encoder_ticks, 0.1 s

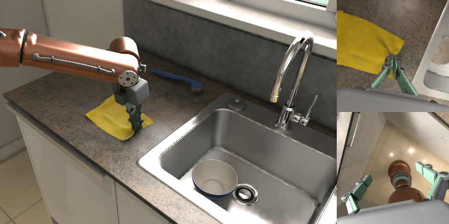R joints 107 40 -73 83 -72 97 -112, 510 13 1150, 0 0 -100, 0 -100 0, 138. L joints 21 103 -38 85 100 -65 42, 438 784 932, 10 11 -99, 74 -68 0, 2. Torso joints 389. Camera 443 2 1580, 10 79 -61, 99 -9 4
3271,2499,1216,2991,1230,3157,769,138,2288,3225,1620,3015,3186,1312,2522,2,389

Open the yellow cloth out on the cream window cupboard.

3271,2499,1216,2991,1230,3157,769,138,2285,3232,1621,3013,3194,1313,2516,0,389
